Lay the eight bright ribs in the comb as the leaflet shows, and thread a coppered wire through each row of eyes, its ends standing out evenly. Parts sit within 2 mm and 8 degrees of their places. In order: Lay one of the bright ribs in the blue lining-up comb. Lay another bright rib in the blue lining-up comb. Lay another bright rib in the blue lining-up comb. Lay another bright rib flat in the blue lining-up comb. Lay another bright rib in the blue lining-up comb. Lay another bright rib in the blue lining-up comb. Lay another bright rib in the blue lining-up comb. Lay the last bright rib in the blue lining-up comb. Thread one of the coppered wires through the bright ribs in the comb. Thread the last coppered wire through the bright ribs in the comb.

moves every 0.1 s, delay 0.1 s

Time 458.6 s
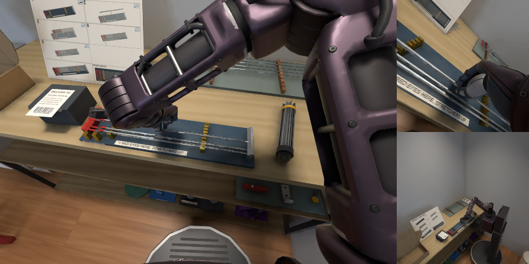C553 R474585319498600500521500598001t513533605i520546605m505547606r492534553l482533548e531510299 E502552

hold
R499504499500500499500e499505503
R499508499500500498500e497510506
R499510499500500498500e496512506
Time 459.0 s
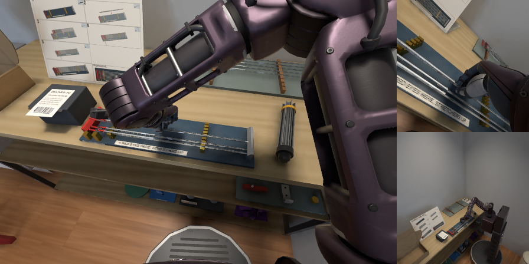C553 R474586319499600500521500598001t513533605i520546605m505547606r492534553l482533548e531512300 E502552

R499508500500500498500e496511505
R499505500500500498500e497507503
hold
hold
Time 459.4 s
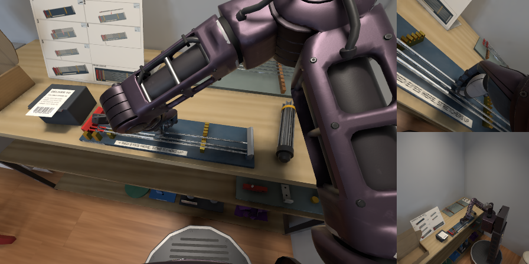C553 R474589320501600500521500598001t513533605i520546605m505547606r492534553l482533548e530515301 E502552

hold
hold
R499497498500501500500
R499495497500502499500
R499498497500501498500e495495497
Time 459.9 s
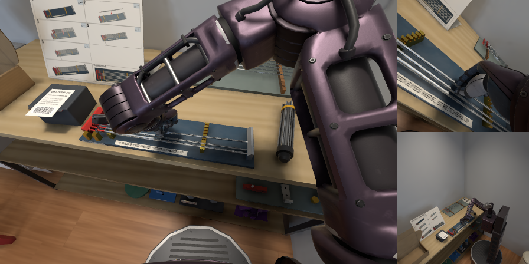C553 R474588319502600500522500598001t513533605i520546605m505547606r492534553l482533548e529514301 E502552

R499502498e493497497
R499504499500500499500e496500499
R500502500
hold
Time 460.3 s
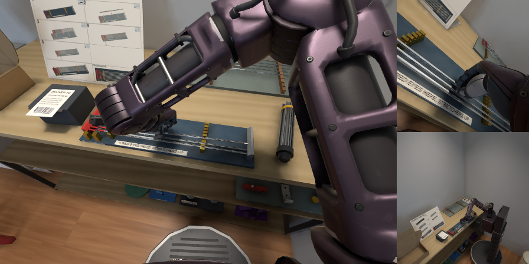C553 R474588319503600500522499598001t513533605i520546605m505547606r492534553l482533548e528514301 E502552

hold
hold
hold
R500501501500499500500
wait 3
